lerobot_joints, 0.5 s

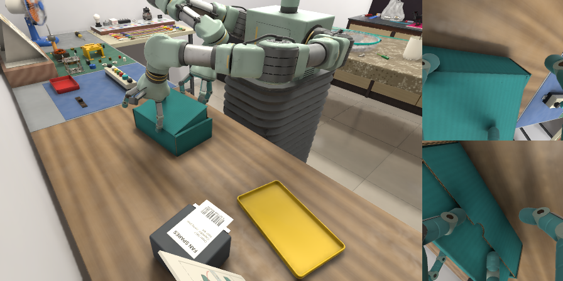R joints 113 20 -109 133 -132 89 144, 422 -47 85, 42 5 -91, -54 81 -21, 73, tips 0 -45 146, 39 22 147, -37 22 147. L joints 98 12 -95 70 -91 79 -4, 591 -55 107, 4 -44 -90, 80 -52 29, 138, tips 0 76 147, 67 -38 146, -67 -37 146. Torso joints 245. Base. Camera 874 622 512, -50 -63 -60, -79 62 1
{"right_j1.pos": 113.5, "right_j2.pos": 19.9, "right_j3.pos": -108.7, "right_j4.pos": 133.0, "right_j5.pos": -131.6, "right_j6.pos": 88.9, "right_j7.pos": 143.6, "right_grip.pos": 51, "right_thumb_x.pos": 0.0, "right_thumb_y.pos": -44.8, "right_thumb_z.pos": 146.5, "right_index_x.pos": 39.0, "right_index_y.pos": 22.2, "right_index_z.pos": 146.5, "right_middle_x.pos": -37.5, "right_middle_y.pos": 22.4, "right_middle_z.pos": 146.9, "left_j1.pos": 98.1, "left_j2.pos": 12.4, "left_j3.pos": -95.0, "left_j4.pos": 69.7, "left_j5.pos": -90.8, "left_j6.pos": 78.6, "left_j7.pos": -4.1, "left_grip.pos": 97, "left_thumb_x.pos": 0.0, "left_thumb_y.pos": 76.3, "left_thumb_z.pos": 146.7, "left_index_x.pos": 67.4, "left_index_y.pos": -38.2, "left_index_z.pos": 146.1, "left_middle_x.pos": -67.4, "left_middle_y.pos": -37.0, "left_middle_z.pos": 146.5, "t1.pos": 244.8, "forward.pos": 0.0, "left.pos": 0.0, "turn_left.pos": 0.0}

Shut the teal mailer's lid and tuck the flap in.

{"right_j1.pos": 114.1, "right_j2.pos": 20.0, "right_j3.pos": -108.2, "right_j4.pos": 133.7, "right_j5.pos": -130.6, "right_j6.pos": 89.3, "right_j7.pos": 143.7, "right_grip.pos": 54, "right_thumb_x.pos": 0.0, "right_thumb_y.pos": -45.0, "right_thumb_z.pos": 147.0, "right_index_x.pos": 39.3, "right_index_y.pos": 22.2, "right_index_z.pos": 146.6, "right_middle_x.pos": -42.0, "right_middle_y.pos": 22.0, "right_middle_z.pos": 146.8, "left_j1.pos": 99.0, "left_j2.pos": 10.4, "left_j3.pos": -96.7, "left_j4.pos": 67.4, "left_j5.pos": -91.9, "left_j6.pos": 80.0, "left_j7.pos": -5.4, "left_grip.pos": 87, "left_thumb_x.pos": 0.0, "left_thumb_y.pos": 75.7, "left_thumb_z.pos": 146.4, "left_index_x.pos": 59.4, "left_index_y.pos": -41.3, "left_index_z.pos": 147.1, "left_middle_x.pos": -63.8, "left_middle_y.pos": -39.4, "left_middle_z.pos": 146.2, "t1.pos": 244.8, "forward.pos": 0.0, "left.pos": 0.0, "turn_left.pos": 0.0}
